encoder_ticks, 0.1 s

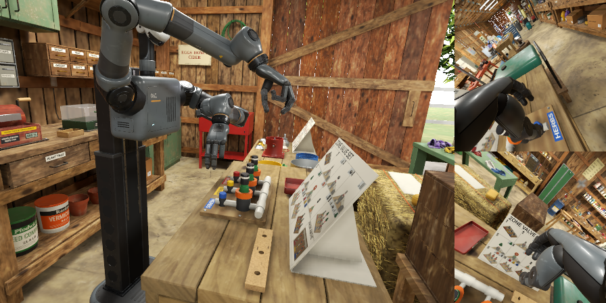R joints 139 61 -121 110 98 -50 66, 607 -79 364, 0 0 -100, 100 10 0, 37, tips 17 20 124, 26 74 125, 6 74 124, -13 41 66. L joints 60 36 -61 125 59 -68 27, 412 -123 168, -3 -2 -100, -34 94 -1, 53, tips 17 -12 123, 27 -81 124, 6 -82 124, -13 -41 65. Torso joints 668. Base. Camera 784 -914 431, -36 90 -25, 92 38 4
3630,2736,675,3298,3168,1476,2796,37,17,20,124,26,74,125,6,74,124,-13,41,66,2735,2454,1348,3475,2717,1272,2352,53,17,-12,123,27,-81,124,6,-82,124,-13,-41,65,668,0,0,2048

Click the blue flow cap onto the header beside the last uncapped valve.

3630,2736,674,3298,3167,1476,2796,37,17,20,124,26,74,125,6,73,125,-13,41,66,2741,2451,1352,3487,2712,1252,2384,55,17,-12,123,26,-81,124,6,-83,124,-13,-40,66,668,0,0,2048
